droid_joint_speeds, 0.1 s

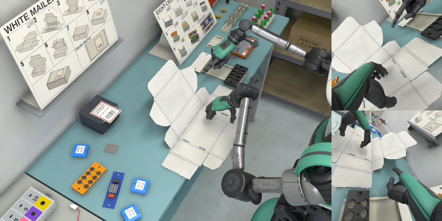R joints 56 43 -29 68 85 -79 -55, 602 -294 908, 4 7 -100, 49 87 8, 0, tips 26 83 87, 27 143 97, 5 40 64, -10 38 59, -21 38 55. L joints 55 10 -59 103 21 -102 59, 471 -57 897, -11 1 -99, -99 5 11, 67, tips 15 -6 124, 21 -88 125, 4 -89 125, -12 -87 122, -28 -92 108. Torso joints 246. Base. Camera 143 902 2062, 35 -56 -75, -85 -52 -1

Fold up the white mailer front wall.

[-0.59, 0.66, 0.19, 1.28, -0.02, 0.01, 0.88, 1.00, 0.000, 0.000, 0.000, 0.000, 0.000, 0.000, 0.000, 0.000, 0.000, 0.000, 0.000, 0.000, 0.000, 0.000, 0.000, -0.01, 0.33, 0.12, 0.15, 0.33, 0.40, -0.66, 0.38, 0.000, 0.000, 0.000, 0.000, 0.028, 0.002, 0.001, 0.010, 0.000, 0.000, 0.000, 0.000, -0.001, 0.019, 0.004, 0.000, 0.000, 0.000, 0.00]
